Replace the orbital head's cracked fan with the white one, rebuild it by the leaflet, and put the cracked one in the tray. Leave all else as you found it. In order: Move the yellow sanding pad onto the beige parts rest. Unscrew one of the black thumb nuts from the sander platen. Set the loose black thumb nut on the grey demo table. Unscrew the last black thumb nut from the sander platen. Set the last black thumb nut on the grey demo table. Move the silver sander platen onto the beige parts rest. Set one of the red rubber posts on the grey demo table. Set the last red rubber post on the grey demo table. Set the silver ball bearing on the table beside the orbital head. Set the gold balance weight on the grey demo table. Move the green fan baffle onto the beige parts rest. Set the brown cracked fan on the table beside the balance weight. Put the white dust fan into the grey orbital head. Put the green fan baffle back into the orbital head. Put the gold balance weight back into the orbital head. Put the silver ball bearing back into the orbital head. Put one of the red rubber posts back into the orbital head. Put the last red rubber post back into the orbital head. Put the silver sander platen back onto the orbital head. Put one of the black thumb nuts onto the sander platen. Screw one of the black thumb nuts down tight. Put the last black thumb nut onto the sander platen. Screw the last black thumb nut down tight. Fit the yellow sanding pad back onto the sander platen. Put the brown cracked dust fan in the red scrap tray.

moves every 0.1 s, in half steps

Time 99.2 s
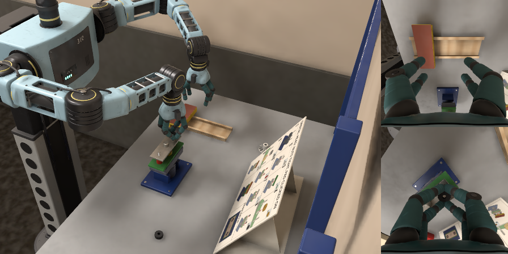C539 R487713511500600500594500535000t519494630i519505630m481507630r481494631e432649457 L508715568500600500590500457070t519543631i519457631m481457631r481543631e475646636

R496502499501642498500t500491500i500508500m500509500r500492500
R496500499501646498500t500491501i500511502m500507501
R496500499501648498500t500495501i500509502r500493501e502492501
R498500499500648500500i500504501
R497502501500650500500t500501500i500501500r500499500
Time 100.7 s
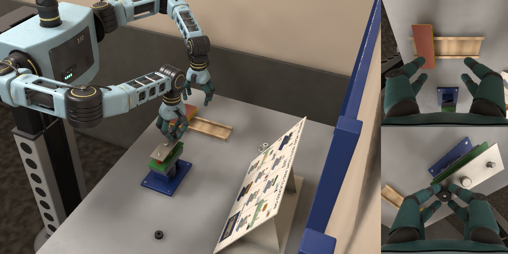C539 R487713511500600500408500461013t519486631i519515631m481514631r481486631e432647458 L508715568500600500590500457070t519543631i519457631m481457631r481543631e475645636

R496500499500650500500
R496502499500648500500
R498502499500648500500
R498502499500648500500
R498500499501648498500
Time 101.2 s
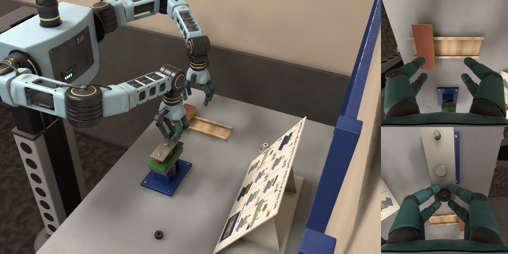C539 R487713511500600500420500560013t519486631i519515631m481514631r481486631e433647458 L508715568500600500590500457070t519543631i519457631m481457631r481543631e475645636

R496500499501648498500
R496500499500650500500e499488502
R496502499502650501500
R496502499502650501500
R498500499502640501500
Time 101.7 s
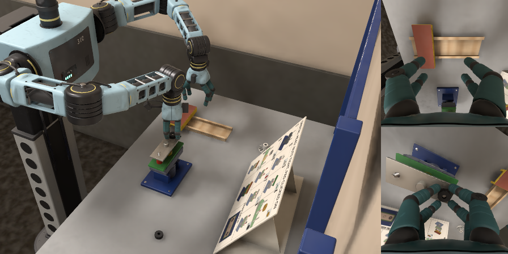C539 R487713511500600500511500599013t519486631i519515631m481514631r481486631e432645458 L508715568500600500590500457070t519543631i519457631m481457631r481543631e475646636

R496500499500602500500
R496500499500558500500
hold
hold
hold
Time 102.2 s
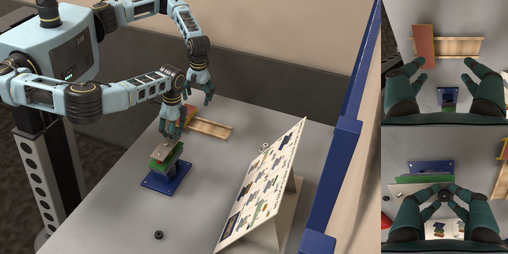C539 R487713511500600500545500589013t519486631i519515631m481514631r481486631e432645458 L508715568500600500590500457070t519543631i519457631m481457631r481543631e475646636

hold
R498502499500494500500t500506500i500494500m500495500r500504501
R498502499500486500500
R498502499500478500500i500494500m500495500r500505500
R496500499501464498500t500506500i500494500m500494500r500506500
R496500499501432498500t500505500i500494500m500495500r500506500
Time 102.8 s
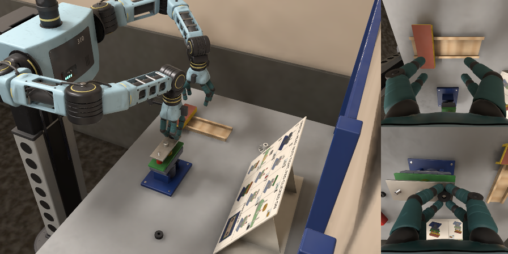C539 R487713511500600500535500594001t519492631i519509632m481509631r481490631e432645458 L508715568500600500590500457070t519543631i519457631m481457631r481543631e475646636

R496500499500398500500m500495500r500506500
R496502499500372500500t500504498i500493497m500494498r500506498
R498502499500362500500t500507496i500487493m500489494r500511494
R498502499500358500500t500511494i500482490m500484491r500517491
R498500499498356499500
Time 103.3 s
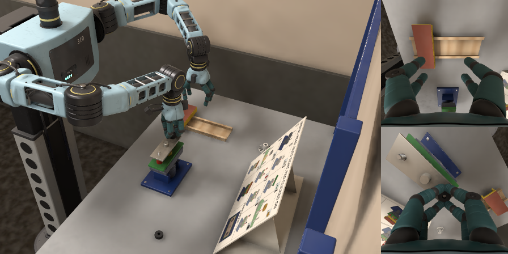C539 R487713511500600500455499589000t519495631i519506631m481505631r481493631e432646458 L508715568500600500590500457070t519543631i519457631m481457631r481543631e475646636

R496500499499354497500i500482491m500485492r500516491
R496500499501354498500
R498500499500354500500
R498500499500356500500
R498500499498356499500
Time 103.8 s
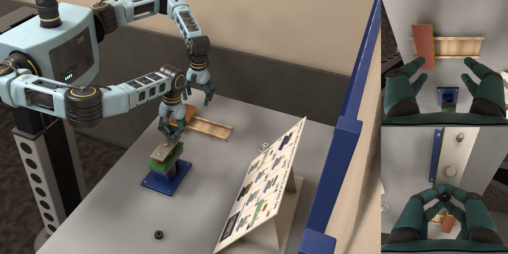C539 R487713511500600500400500509000t519495631i519506631m481505631r481494631e432647458 L508715568500600500590500457070t519543631i519457631m481457631r481543631e475646636

R498500499501356498500
R497500501501354498500
R498500499501354498500
R496500499500354500500
R496500499500356500500
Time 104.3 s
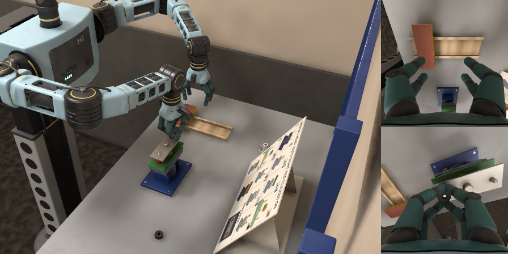C539 R487713511500600500439500420000t519495631i519506632m481505631r481494631e432648457 L508715568500600500590500457070t519543631i519457631m481457631r481543631e475646636

R498500499500356500500
R498500499501356498500
R498500499501354498500
R496500501501354498500
R497500501500354500500
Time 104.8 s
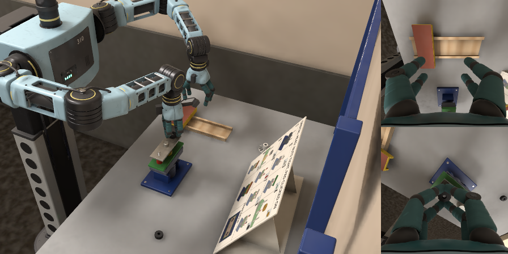C539 R487712511500600500535500406000t519495631i519506632m481505631r481494631e432649457 L508715568500600500590500457070t519543631i519457631m481457631r481543631e475646636

R497500501500354500500
R498500499500356500500
R498500499501356498500
R498500499501356498500
R496500501500354500500
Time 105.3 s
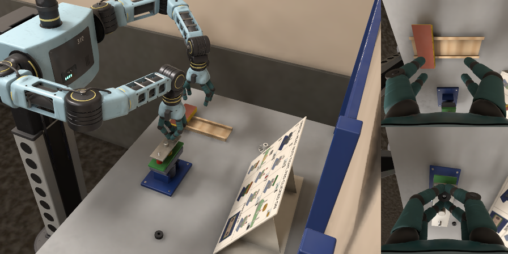C539 R487712511500600501598500480000t519495631i519506631m481505630r481493631e432649457 L508715568500600500590500457070t519543631i519457631m481457631r481543631e475646636

R496500501498354499500
R497500501498362499500
R497500501500400500500
R496500499500444500500
hold
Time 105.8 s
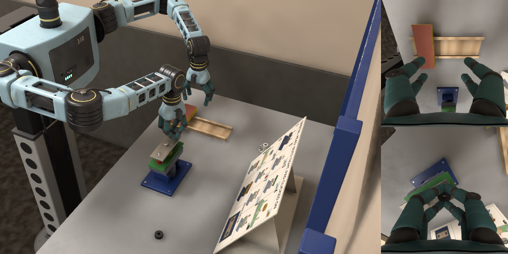C539 R487712511500600500581500558000t519495631i519506631m481505630r481493631e432650457 L508715568500600500590500457070t519543631i519457631m481457631r481543631e475646636

hold
Rt500507497i500487494m500490495r500512495
hold
R496500501500524500500t500506497i500489494m500492495r500510495
R497500501500568500500t500500499i500496497m500499498r500503497e501492503
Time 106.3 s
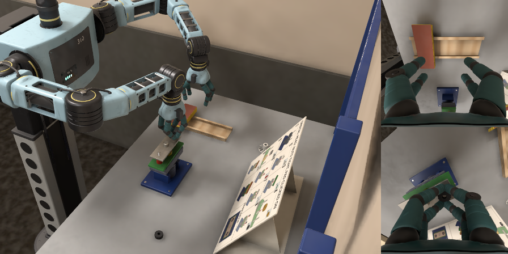C539 R487712511500600500581500559000t519495631i519506632m481505631r481493631e432650457 L508715568500600500590500457070t519543631i519457631m481457631r481543631e475646636

R497500501500610500500t499493500i500505499m500507500r500495499
R496500499500636500500t500491500i500508500m500509501r500492500
R496500499500644500500r500492501
R496502499500648500500r500492501
R496502499501648498500m500502500r500496501
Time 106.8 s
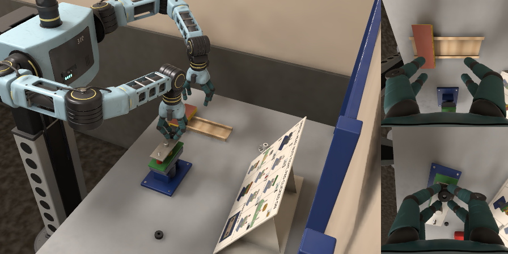C539 R487712511500600500597500476011t519486631i519513631m481514631r481486631e432649458 L508715568500600500590500457070t519543631i519457631m481457631r481543631e475646636

R496502499501650498500r500499500
R496502499501648498500
R496500499500648500500r500501500
R498500499500648500500
R498500499500650500500
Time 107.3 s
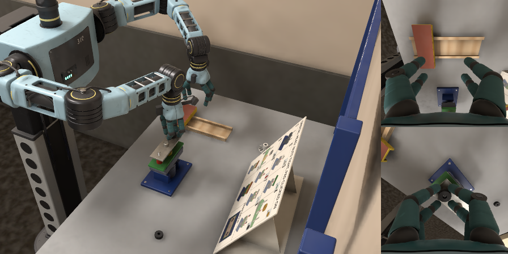C539 R487712511500600500528500404012t519485631i519514631m481514631r481485631e432648457 L508715568500600500590500457070t519543631i519457631m481457631r481543631e475646636

R498502499500650500500e501490504
R496502499500648500500
R496502499500648500500
R496500499500648500500
R496500499500650500500
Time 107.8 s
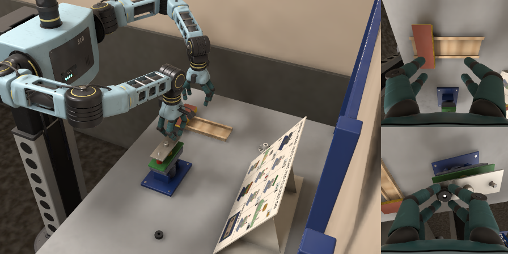C539 R487712511500600500432500427012t519485631i519514631m481514631r481485631e432647458 L508715568500600500590500457070t519543631i519457631m481457631r481543631e475646636

R498500499500650500500
R498502499500648500500
R498502499500648500500
R496502499500648500500
R496500499500648500500
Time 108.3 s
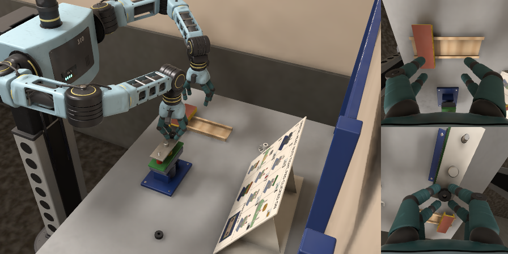C539 R487712511500600500402500522012t519485631i519514631m481514631r481485631e432647458 L508715568500600500590500457070t519543631i519457631m481457631r481543631e475646636

R496500499500648500500
R496500499500650500500
R498502499500650500500
R498502499500650500500
R498502499500648500500
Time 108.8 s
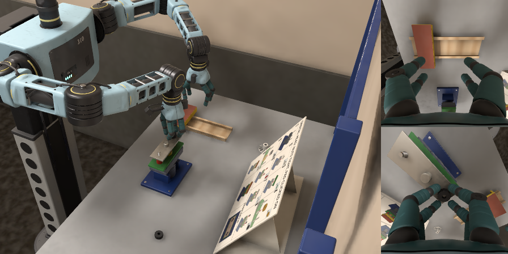C539 R487712511500600500470500595012t519485631i519514631m481514631r481485631e432646458 L508715568500600500590500457070t519543631i519457631m481457631r481543631e475646636

R496500499500648500500
R496500499500624500500
R496500499500580500500
hold
hold
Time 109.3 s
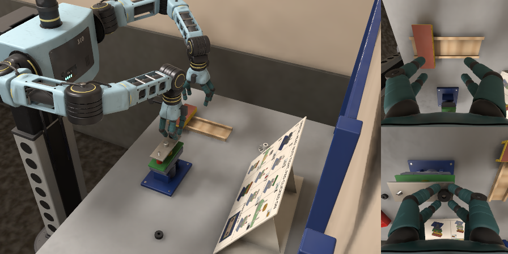C539 R487712511500600500543500590012t519485631i519514631m481514631r481485631e433645458 L508715568500600500590500457070t519543631i519457631m481457631r481543631e475646636

hold
hold
R496502499501494498500t500504500i500495500m500495500r500505500
R496502499501488498500
R496502499500478500500t500504500i500495500m500495500r500505500
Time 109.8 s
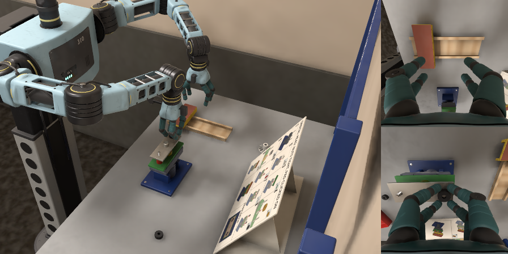C539 R487712511500600500542500591007t519488631i519511631m481512631r481488631e432645458 L508715568500600500590500457070t519543631i519457631m481457631r481543631e475646636

R496502499500466500500t500505500i500494500m500495500r500505500
R498500499500434500500i500495500m500495500r500505500
R498500499500400500500t500505500i500495500m500495500r500505500
R496500499500376500500t500501500i500498499m500498499r500502499
R496502499500366500500t499504498i500491496m500493497r500508496
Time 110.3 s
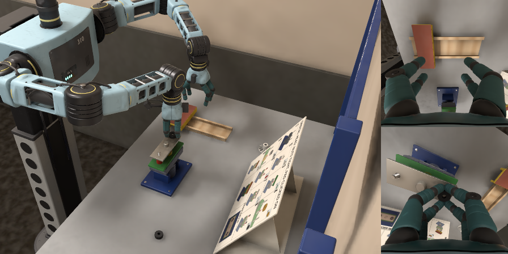C539 R487712511500600500494500600000t519493631i519507632m481506631r481492632e432646458 L508715568500600500590500457070t519543631i519457631m481457631r481543631e475646636

R496502499500362500500t499508496i500485492m500488493r500514493
R496502499500360500500t500510495i500483491m500485492r500517491
R498500499501360498500r500516492
R498500499501360498500m500486493
R498500499501360498500
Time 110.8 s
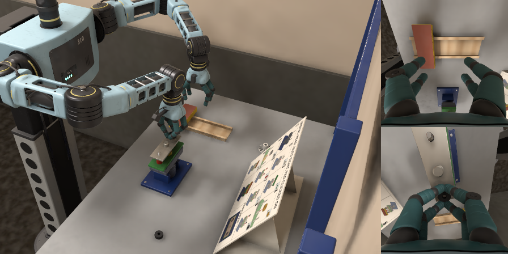C539 R487712511500600500414500552000t519494630i519506631m481505630r481494631e432647458 L508715568500600500590500457070t519543631i519457631m481457631r481543631e475646636

R498500499498360499500
R498500499498360499500
R498500499501360498500
R498500499501360498500e500494500
R496500499501360498500
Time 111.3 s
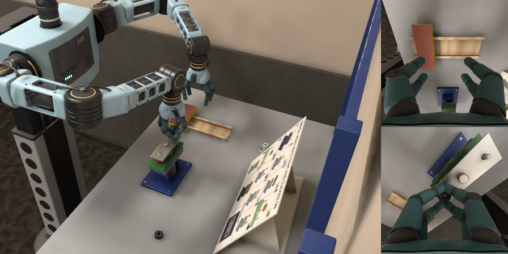C539 R487712511500600500409500458000t519495630i519506631m481505630r481494631e432648457 L508715568500600500590500457070t519543631i519457631m481457631r481543631e475646636

R498500499500360500500
R498502499500360500500
R498502499500360500500
R498500499501360498500
R498500499501360498500
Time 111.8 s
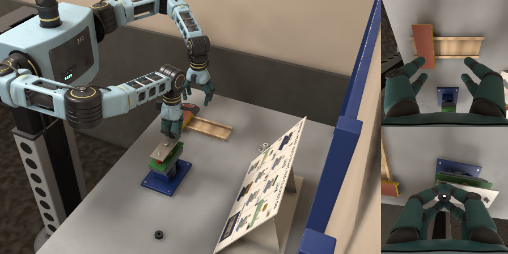C539 R487712511500600500484500401000t519495630i519506631m481505630r481494631e432648458 L508715568500600500590500457070t519543631i519457631m481457631r481543631e475646636

R497500501501360498500
R496502501500360500500
R496502501500360500500
R496502499500360500500
R498502499500360500500
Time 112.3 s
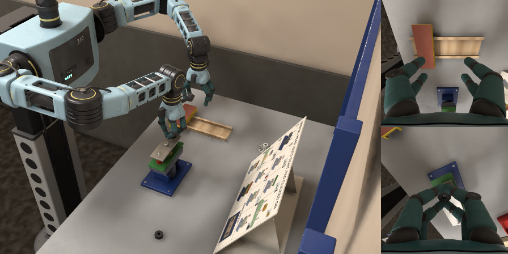C539 R487712511500600500573500432000t519495630i519506631m481505630r481494631e432648457 L508715568500600500590500457070t519543631i519457631m481457631r481543631e475646636

R496500499501360498500i500484492
R496500499501360498500
R496500499500360500500
R498502499500366500500
R497502501500402500500
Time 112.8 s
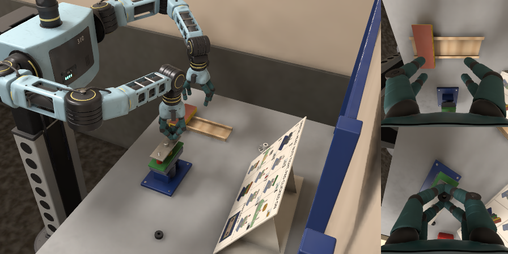C539 R487712511500600501598500522000t519494630i519505631m481505630r481494631e432649457 L508715568500600500590500457070t519543631i519457631m481457631r481543631e475646636

hold
hold
hold
Rt500505498i500489495m500490496r500511495
hold
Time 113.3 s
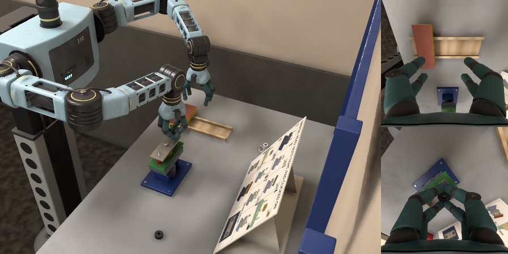C539 R487712511500600501589500545000t519494630i519506631m481505630r481494631e432649457 L508715568500600500590500457070t519543631i519457631m481457631r481543631e475646636

R496500499500524500500t500504498i500490495m500492496r500509496
R496502499500566500500t500499499i500498498m500499498r500502498
R496502499500606500500t500494501i500506500m500506500r500495500
R496502499500630500500t500492501i500509500m500509501r500492500
R496500499500640500500m500508501
